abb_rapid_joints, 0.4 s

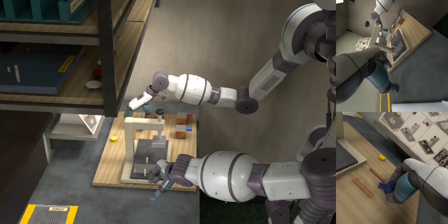R joints 26 23 10 86 27 -69 -13, 710 -472 53, 1 0 -100, 100 2 1, 45, tips 22 22 154, 30 87 155, 6 88 155. L joints 86 50 -102 96 111 -21 -80, 717 135 151, 49 -12 -86, 6 99 -10, 43, tips 21 -15 153, 21 -102 155, 8 -55 93. Torso joints 554. Base. Camera 864 1218 1137, -15 -84 -52, -99 17 2
T_ROB_R: MoveAbsJ [25.9,22.6,10.0,86.4,27.2,-69.0,-12.8], vmax, fine, tool0;
T_ROB_R: g_MoveTo 44.9;
T_ROB_R: Set_thumb [21.6,22.2,153.7];
T_ROB_R: Set_index [29.7,87.0,155.1];
T_ROB_R: Set_middle [5.6,88.2,154.6];
T_ROB_L: MoveAbsJ [86.1,50.4,-102.2,95.5,110.8,-20.8,-79.7], vmax, fine, tool0;
T_ROB_L: g_MoveTo 43.2;
T_ROB_L: Set_thumb [21.2,-14.7,153.2];
T_ROB_L: Set_index [21.3,-101.8,154.5];
T_ROB_L: Set_middle [8.4,-54.6,92.9];
Set_torso [553.5];
Set_base [0.0,0.0,0.0];

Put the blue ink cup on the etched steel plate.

T_ROB_R: MoveAbsJ [25.9,22.9,10.0,87.6,27.3,-70.1,-12.3], vmax, fine, tool0;
T_ROB_R: g_MoveTo 27.9;
T_ROB_R: Set_thumb [23.8,52.1,146.3];
T_ROB_R: Set_index [29.0,69.2,149.7];
T_ROB_R: Set_middle [5.8,77.7,151.3];
T_ROB_L: MoveAbsJ [86.2,50.4,-102.2,95.6,110.8,-20.8,-79.7], vmax, fine, tool0;
T_ROB_L: g_MoveTo 43.3;
T_ROB_L: Set_thumb [21.4,-14.6,153.2];
T_ROB_L: Set_index [21.4,-102.0,154.5];
T_ROB_L: Set_middle [8.4,-54.6,93.0];
Set_base [0.1,-0.2,0.0];
